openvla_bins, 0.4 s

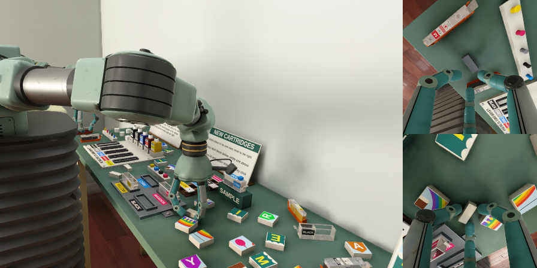R -21 192 722, -3 98 21, -55 16 -82, 33, tips 0 -25 146, 21 12 146, -21 12 146. L -524 -24 1302, 0 98 18, 83 -10 55, 32, tips 0 24 146, 21 -12 146, -21 -12 146. Base. Camera 390, 5 -96 -26

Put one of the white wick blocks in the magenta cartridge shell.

128 128 128 128 128 128 44 128 132 128 125 126 128 131 126 128 128 128 128 128 128 128 59 128 128 128 128 128 128 128 128 128 128 128 128
